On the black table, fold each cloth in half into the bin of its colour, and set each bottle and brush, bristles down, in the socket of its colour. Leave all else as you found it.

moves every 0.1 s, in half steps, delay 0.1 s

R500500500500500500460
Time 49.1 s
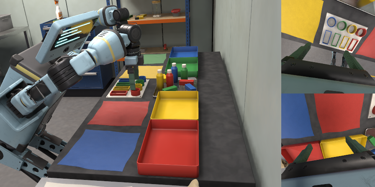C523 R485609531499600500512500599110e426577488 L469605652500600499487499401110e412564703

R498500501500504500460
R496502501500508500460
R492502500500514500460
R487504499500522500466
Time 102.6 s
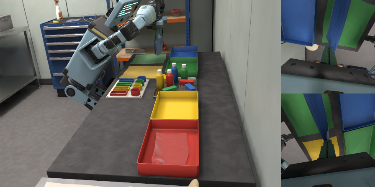C523 R520611741500600500598500479003e478579680 L531609790500600500402500521002e510583858

hold
hold
hold
hold
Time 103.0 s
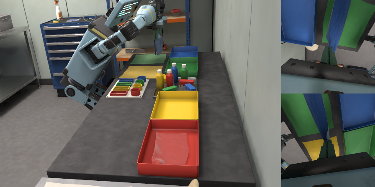C523 R520611741500600500598500479003e478579680 L531609790500600500402500521002e510583858

hold
hold
hold
hold
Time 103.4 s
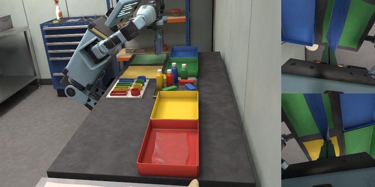C523 R520611741500600500598500479003e478579680 L531609790500600500402500521002e510583858

hold
R509500502499500498500 L509500502499500498500
R519498503499500496500 L518498505499500496500
R533498505498498494500 L529498508498498492500
R543498506497498490500 L540498509499498490500
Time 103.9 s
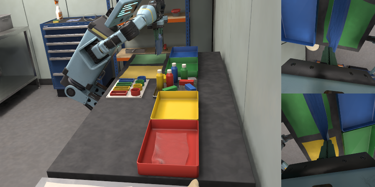C523 R522611741502600500598498478003e479579681 L532609791501600499402501522002e510583859

R552498506497498488500 L548498509499498488500
R559498504496498487500 L554498506498498486500
R561500502496498487500 L557498505498496486500
R560500500496496487500 L559498502498498486500e500496492
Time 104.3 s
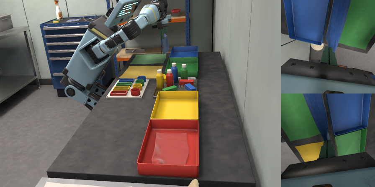C523 R533610742510600498597490480003e482579686 L543609792510600498402510520002e510584859

R563498495498498486500 L558498498498498486500
R564498492498500484500 L559498494498498484500
R564500490497500482500 L562500491498500484500
R563502488495500483500 L564502490498500484500
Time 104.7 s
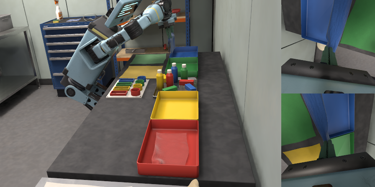C523 R548610742521598496596478482003e485580692 L557608792521598496404522518002e511584855

R563502486496500485500 L563502488498500484500
R563502486498500484500e507500517 L563504488498500484500
R563502486498500484500 L561504487498500484500
R561502487495500483500 L559504487498500484500
